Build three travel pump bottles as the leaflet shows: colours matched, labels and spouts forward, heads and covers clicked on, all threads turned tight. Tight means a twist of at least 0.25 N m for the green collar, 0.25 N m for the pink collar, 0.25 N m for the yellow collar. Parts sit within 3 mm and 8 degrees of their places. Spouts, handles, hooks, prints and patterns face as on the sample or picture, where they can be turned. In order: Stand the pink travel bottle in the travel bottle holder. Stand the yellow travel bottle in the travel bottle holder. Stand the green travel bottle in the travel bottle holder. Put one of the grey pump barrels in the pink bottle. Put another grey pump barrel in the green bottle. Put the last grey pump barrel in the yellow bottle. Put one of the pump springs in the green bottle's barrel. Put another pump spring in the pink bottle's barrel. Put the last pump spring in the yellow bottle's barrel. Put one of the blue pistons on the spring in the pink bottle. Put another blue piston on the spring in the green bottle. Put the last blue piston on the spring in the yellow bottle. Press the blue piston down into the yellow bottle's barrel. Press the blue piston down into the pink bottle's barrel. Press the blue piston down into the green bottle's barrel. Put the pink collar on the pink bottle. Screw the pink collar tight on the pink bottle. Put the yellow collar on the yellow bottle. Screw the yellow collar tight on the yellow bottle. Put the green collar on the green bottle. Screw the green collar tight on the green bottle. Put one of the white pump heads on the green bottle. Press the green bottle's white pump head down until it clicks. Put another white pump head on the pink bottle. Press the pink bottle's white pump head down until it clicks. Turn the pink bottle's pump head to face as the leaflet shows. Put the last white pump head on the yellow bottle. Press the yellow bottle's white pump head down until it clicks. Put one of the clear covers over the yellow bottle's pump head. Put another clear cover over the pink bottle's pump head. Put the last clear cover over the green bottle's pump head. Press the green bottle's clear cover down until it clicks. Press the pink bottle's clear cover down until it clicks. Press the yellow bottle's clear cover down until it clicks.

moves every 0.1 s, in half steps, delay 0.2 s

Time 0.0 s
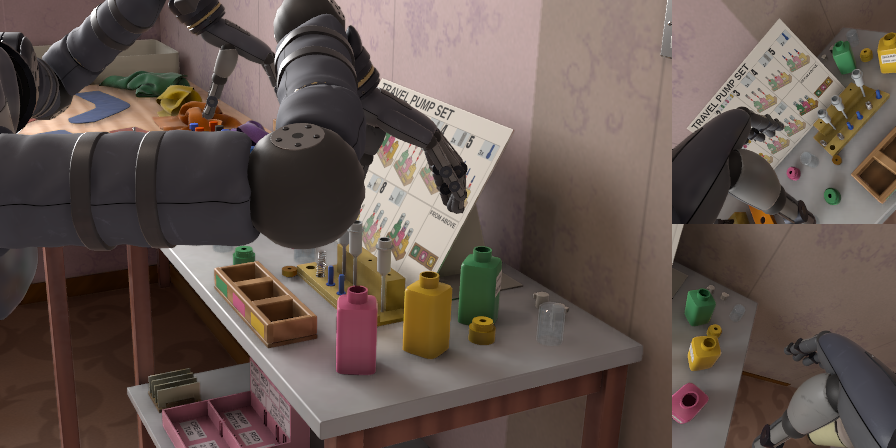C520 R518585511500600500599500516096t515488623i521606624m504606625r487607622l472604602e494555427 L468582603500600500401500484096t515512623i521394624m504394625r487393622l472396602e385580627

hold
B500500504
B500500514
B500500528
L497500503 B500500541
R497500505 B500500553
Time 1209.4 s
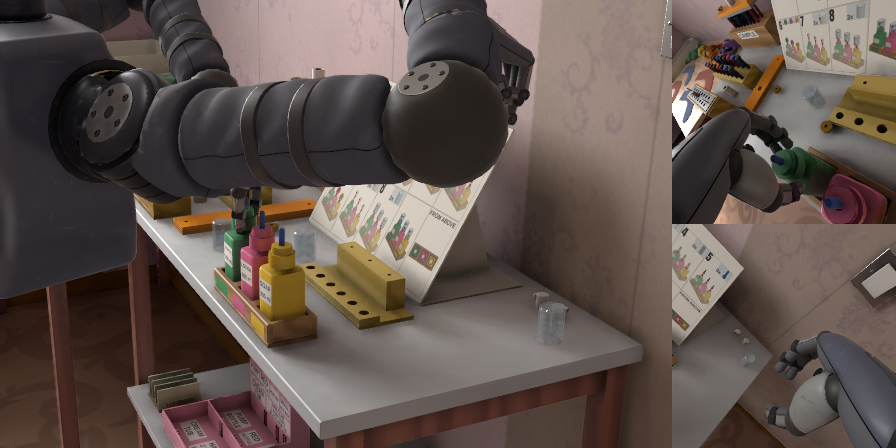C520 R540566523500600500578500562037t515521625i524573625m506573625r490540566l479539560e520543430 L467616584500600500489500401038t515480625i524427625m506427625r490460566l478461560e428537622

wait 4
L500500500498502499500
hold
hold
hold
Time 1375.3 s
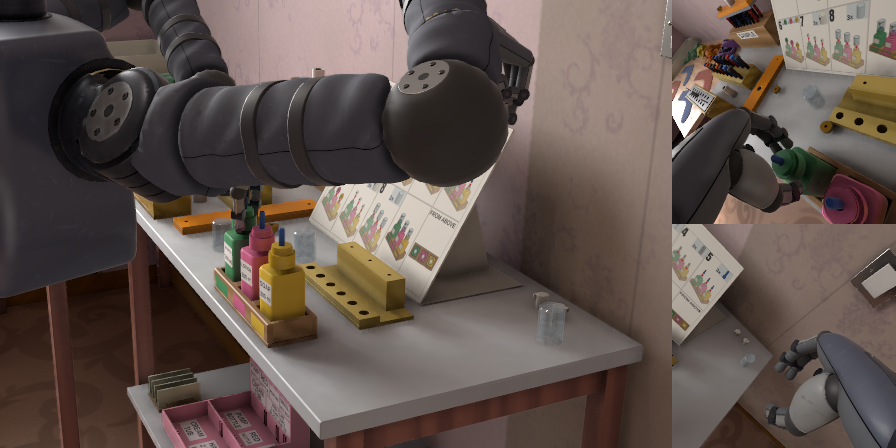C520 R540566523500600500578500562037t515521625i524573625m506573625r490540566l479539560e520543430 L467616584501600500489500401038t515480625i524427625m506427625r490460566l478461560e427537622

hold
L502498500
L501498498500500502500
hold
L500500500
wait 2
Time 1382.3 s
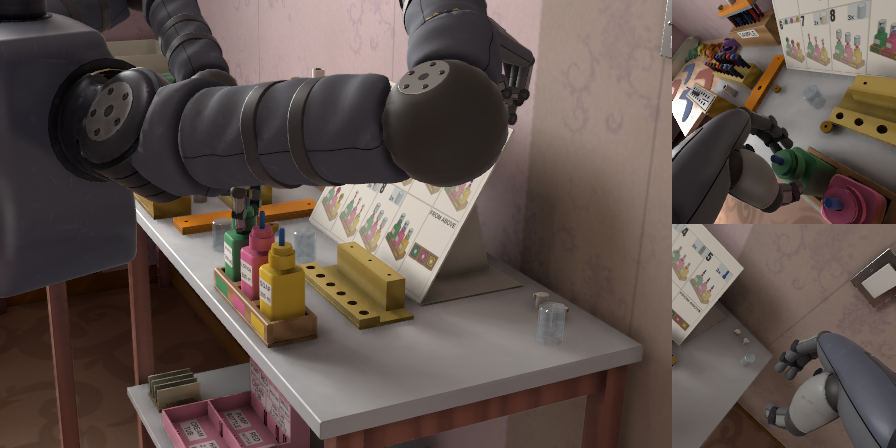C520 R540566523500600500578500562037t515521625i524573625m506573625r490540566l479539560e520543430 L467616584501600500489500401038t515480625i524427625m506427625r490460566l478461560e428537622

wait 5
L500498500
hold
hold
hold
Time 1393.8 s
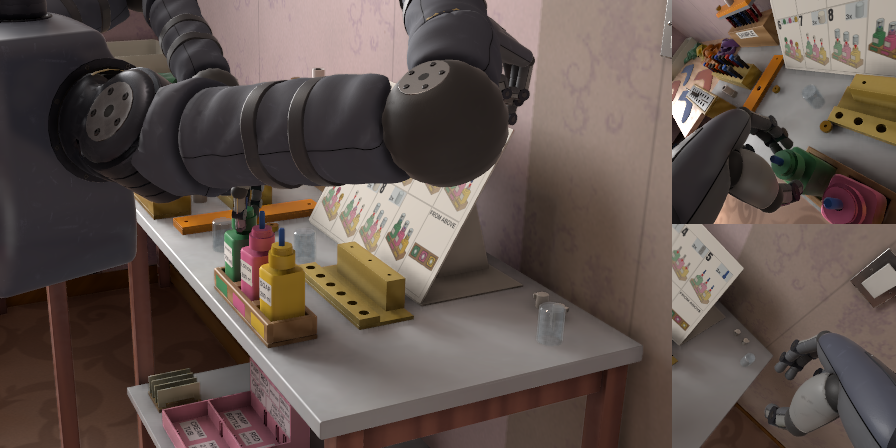C520 R540566523500600500578500562037t515521625i524573625m506573625r490540566l479539560e520543430 L467616584500600500488500401038t515480625i524427625m506427625r490460566l478461560e427538622

hold
hold
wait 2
L501500498
hold
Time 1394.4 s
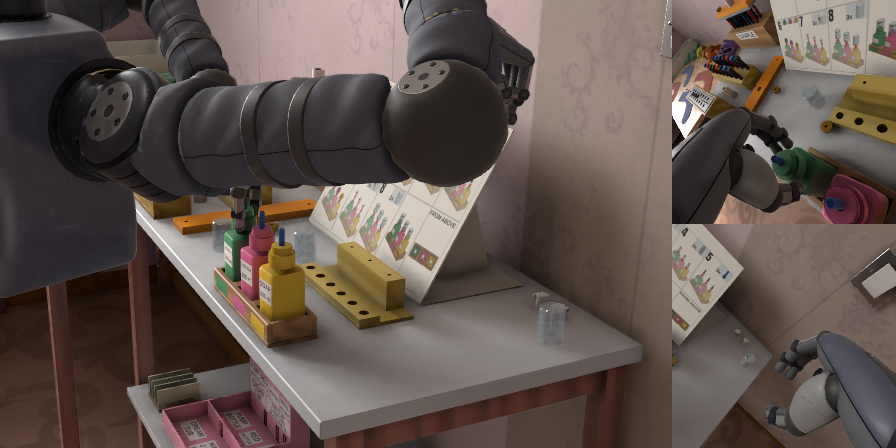C520 R540566523500600500578500562037t515521625i524573625m506573625r490540566l479539560e520543430 L467616584500600500488500401038t515480625i524427625m506427625r490460566l478461560e427538622

hold
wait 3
L498502500500498500500
hold
L500500500
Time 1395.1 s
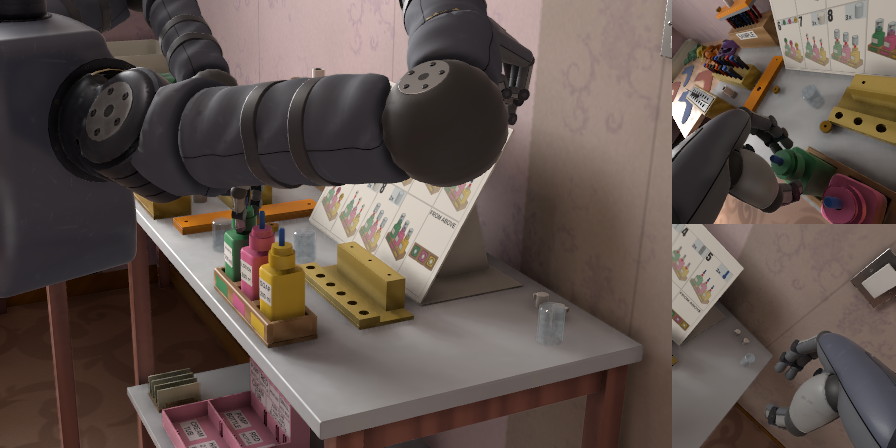C520 R540566523500600500578500562037t515521625i524573625m506573625r490540566l479539560e520543430 L467616584500600500488500401038t515480625i524427625m506427625r490460566l478461560e428538622

hold
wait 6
L498498500
hold
hold
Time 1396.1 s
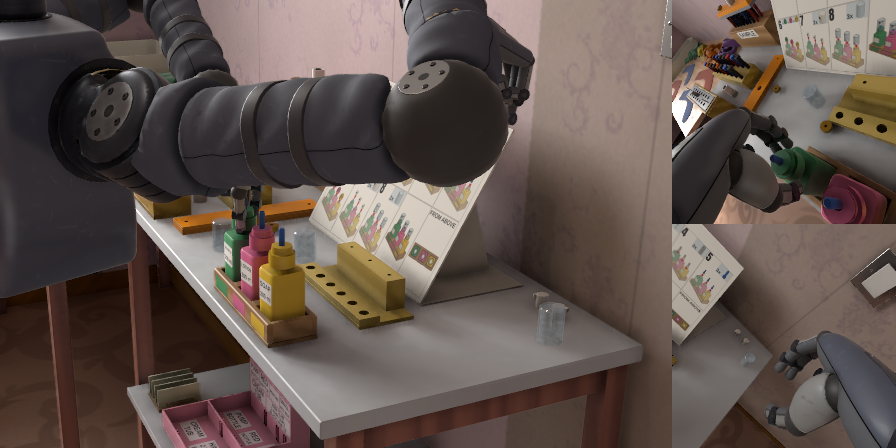C520 R540566523500600500578500562037t515521625i524573625m506573625r490540566l479539560e520543430 L467616584500600500489500401038t515480625i524427625m506427625r490460566l478461560e428538622

L500500500
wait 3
L500500500500502500500
hold
hold
L500500500
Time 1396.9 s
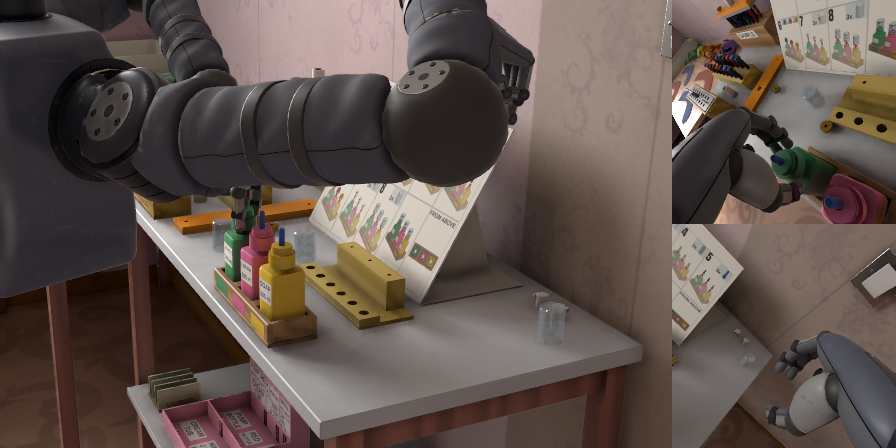C520 R540566523500600500578500562037t515521625i524573625m506573625r490540566l479539560e520543430 L467616584500600500488500401038t515480625i524427625m506427625r490460566l478461560e428538622

hold
hold
L500502500
hold
L500500500
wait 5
L500498500502498500500
hold
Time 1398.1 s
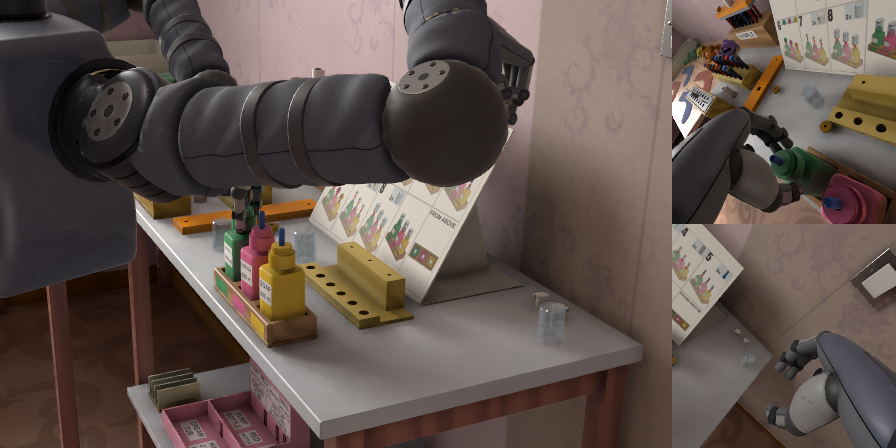C520 R540566523500600500578500562037t515521625i524573625m506573625r490540566l479539560e520543430 L467616584500600500488500401038t515480625i524427625m506427625r490460566l478461560e428538622

L500500500500500500500
hold
hold
hold
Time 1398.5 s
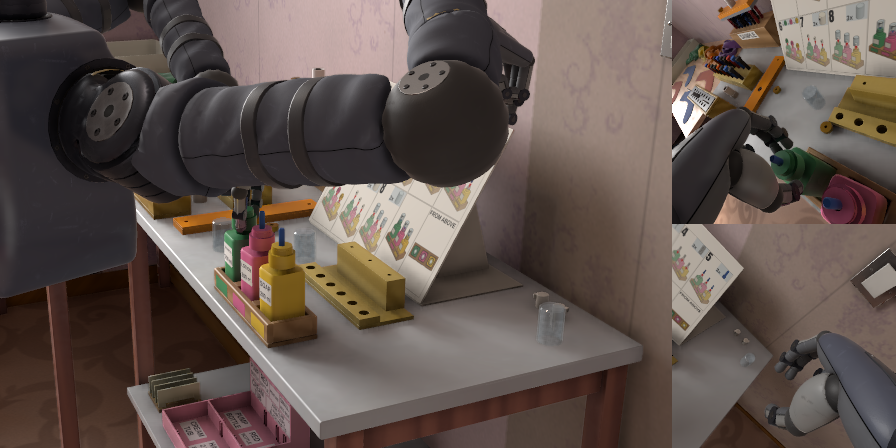C520 R540566522500600500578500562037t515521625i524573625m506573625r490540566l479539560e520543430 L467616584500600501489501401038t515480625i524427625m506427625r490460566l478461560e428538622

hold
L498498500
hold
L498500500
hold
L500500500498500500500
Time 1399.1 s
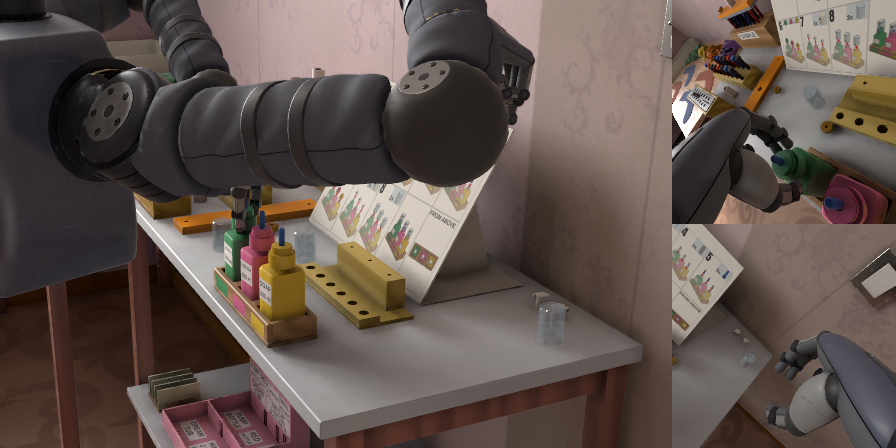C520 R540566523500600500578500562037t515521625i524573625m506573625r490540566l479539560e520543430 L467616584500600500489500401038t515480625i524427625m506427625r490460566l478461560e428538622

hold
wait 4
L500502500502500500500
hold
hold
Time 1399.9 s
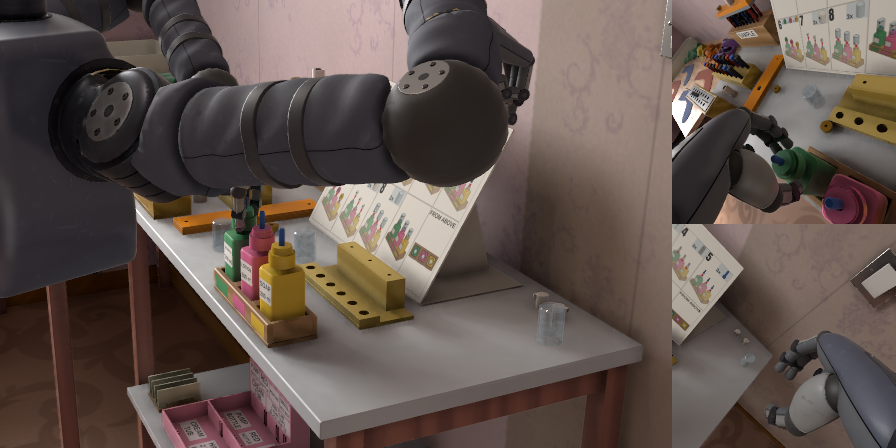C520 R540566523500600500578500562037t515521625i524573625m506573625r490540566l479539560e520543430 L467616584500600500489500401038t515480625i524427625m506427625r490460566l478461560e427538622

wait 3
L500498498
hold
L500498500
hold
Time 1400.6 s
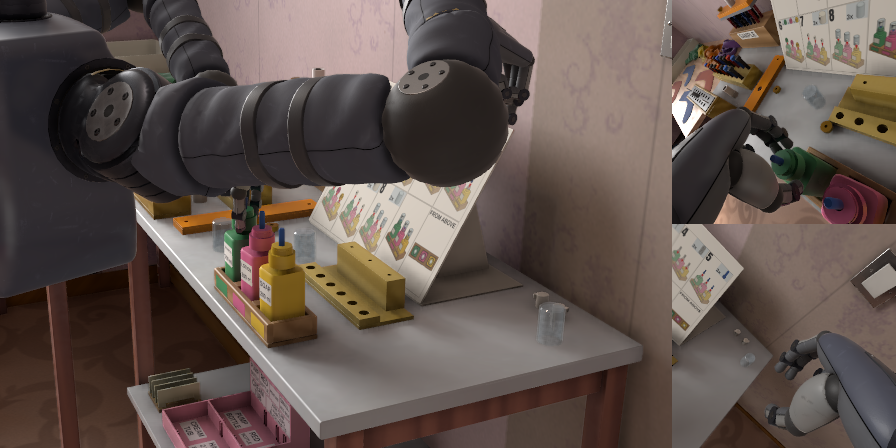C520 R540566523500600500578500562037t515521625i524573625m506573625r490540566l479539560e520543430 L467616584500600500489500401038t515480625i524427625m506427625r490460566l478461560e428538622

hold
L500500500
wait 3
L500500500498500499500
L500502500
hold
hold
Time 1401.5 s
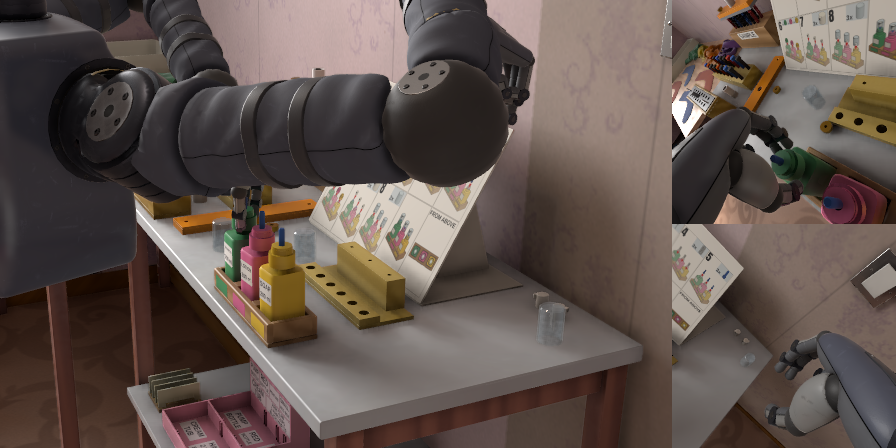C520 R540566523500600500578500562037t515521625i524573625m506573625r490540566l479539560e520543430 L467616584500600500489500401038t515480625i524427625m506427625r490460566l478461560e428538622

hold
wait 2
L498498500500502502500
hold
hold
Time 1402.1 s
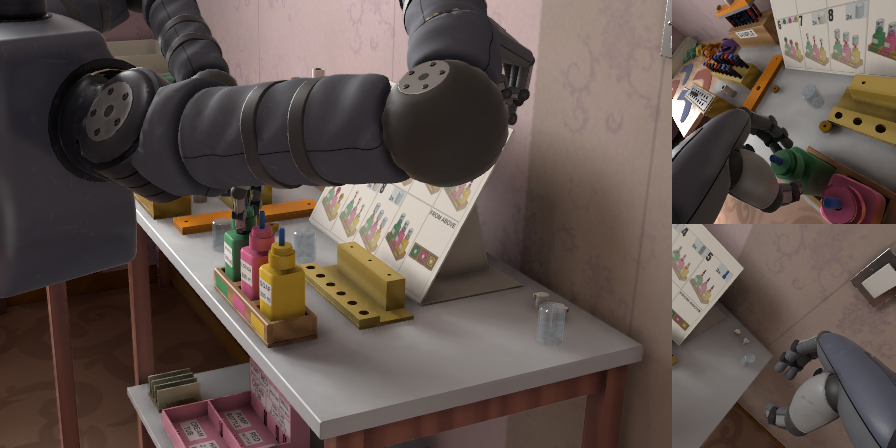C520 R540566523500600500578500562037t515521625i524573625m506573625r490540566l479539560e520543430 L467616584500600499488499401038t515480625i524427625m506427625r490460566l478461560e427538622

hold
hold
hold
L500500502502498500500
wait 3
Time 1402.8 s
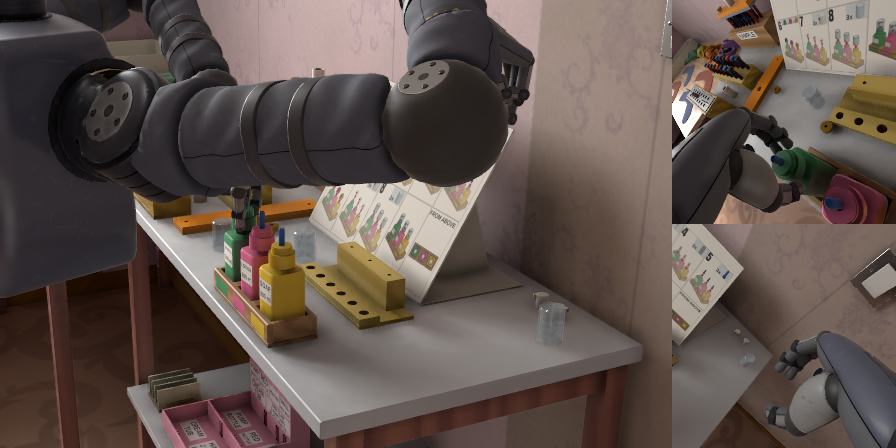C520 R540566523500600500578500562037t515521625i524573625m506573625r490540566l479539560e520543430 L467616584500600500489500401038t515480625i524427625m506427625r490460566l478461560e428538622

hold
hold
L500500498
L500502498
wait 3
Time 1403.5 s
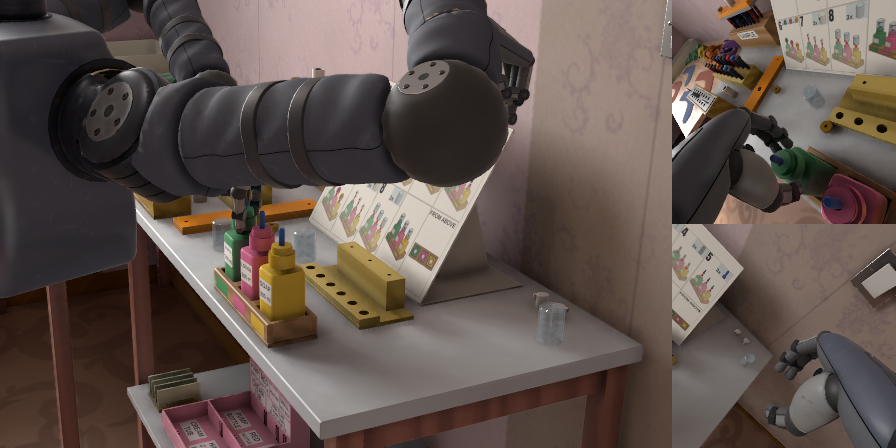C520 R540566523500600500578500562037t515521625i524573625m506573625r490540566l479539560e520543430 L467616584500600500489500401038t515480625i524427625m506427625r490460566l478461560e428538622

hold
hold
L500498500
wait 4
L498500500
L499500502498502500500
hold
